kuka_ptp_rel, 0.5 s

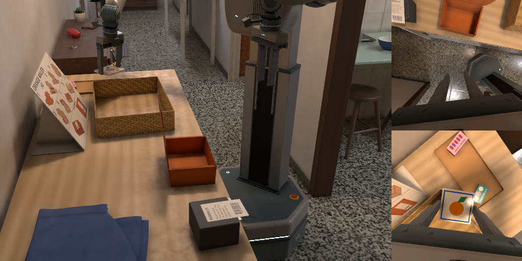R joints 69 93 -93 118 71 -73 120, 376 -593 145, 0 -14 -99, -100 1 0, 99. L joints 118 50 -122 129 98 -72 47, 471 252 301, 0 0 -100, -43 -90 0, 44. Torso joints 801. Base. Camera 1694 837 788, -73 -52 -45, -58 81 0

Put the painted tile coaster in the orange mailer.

R: PTP_REL {A1 3.40, A2 -11.83, A3 -1.64, A4 8.15, A5 -2.62, A6 -7.23, A7 12.05}
R: GRIP(87.9)
L: PTP_REL {A1 0.05, A2 0.02, A3 0.01, A4 0.05, A5 0.03, A6 -0.02, A7 0.02}
